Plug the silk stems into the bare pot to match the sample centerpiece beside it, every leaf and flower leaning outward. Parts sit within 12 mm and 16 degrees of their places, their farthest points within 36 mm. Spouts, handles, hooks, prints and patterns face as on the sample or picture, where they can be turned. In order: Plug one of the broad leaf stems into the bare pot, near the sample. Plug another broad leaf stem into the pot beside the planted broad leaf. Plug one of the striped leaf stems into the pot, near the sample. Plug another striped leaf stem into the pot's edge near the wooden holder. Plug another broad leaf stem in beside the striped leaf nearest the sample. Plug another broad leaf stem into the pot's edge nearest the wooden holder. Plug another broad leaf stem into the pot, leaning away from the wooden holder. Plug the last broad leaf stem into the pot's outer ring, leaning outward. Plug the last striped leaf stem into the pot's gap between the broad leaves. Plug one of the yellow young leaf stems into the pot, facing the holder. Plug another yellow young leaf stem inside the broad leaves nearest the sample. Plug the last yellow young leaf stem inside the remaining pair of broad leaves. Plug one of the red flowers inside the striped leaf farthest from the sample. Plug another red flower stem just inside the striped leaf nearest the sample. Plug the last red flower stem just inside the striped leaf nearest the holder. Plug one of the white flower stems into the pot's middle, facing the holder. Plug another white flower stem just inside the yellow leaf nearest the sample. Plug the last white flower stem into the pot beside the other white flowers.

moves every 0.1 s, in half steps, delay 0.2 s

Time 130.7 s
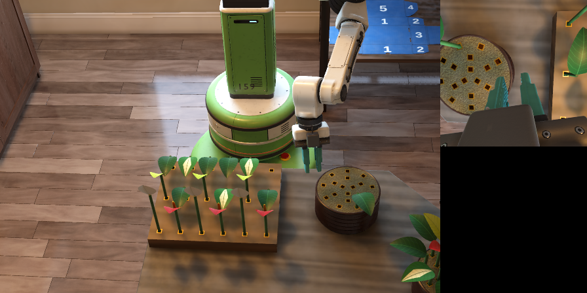C544 R527851578502593463400500495022e565769669

R413540525503516501500e478532478
R421544520503512501500e475534477
R435546512502510499500e473534477
R450550506502508499500e472532479
R472550495e474530483
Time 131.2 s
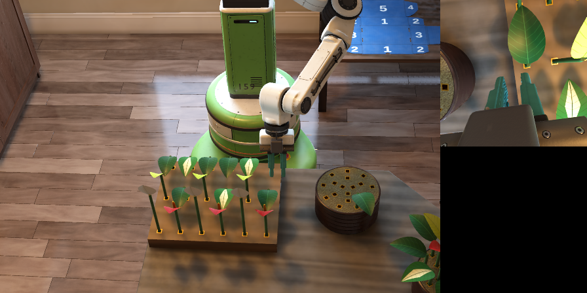C544 R504861585497594465400500509022e559777664

R489550485500502500500e478526485
R497544483
R499534487
R499524491
R500516496
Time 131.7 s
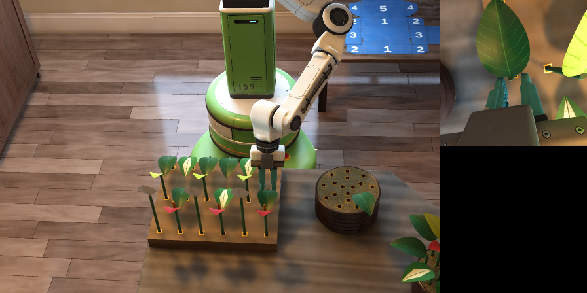C544 R498874582496594466401500512022e553785659

R499508498
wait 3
R500498500500500500478
hold
hold
R500500500
hold
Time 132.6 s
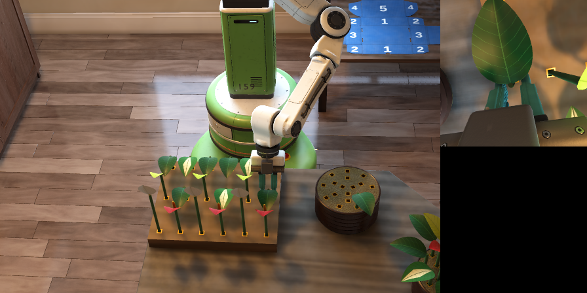C544 R498877581496594466401500512022e551787658

hold
hold
hold
R498494501
R498484501
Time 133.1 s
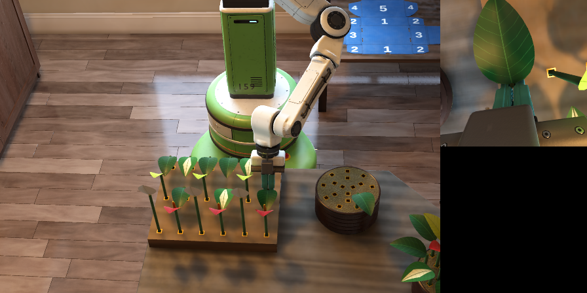C544 R499877581496594466401500512007e551787658

R498470501
R499456498
R499444498e517470497
R499434498e520462495
R510434494500502500500
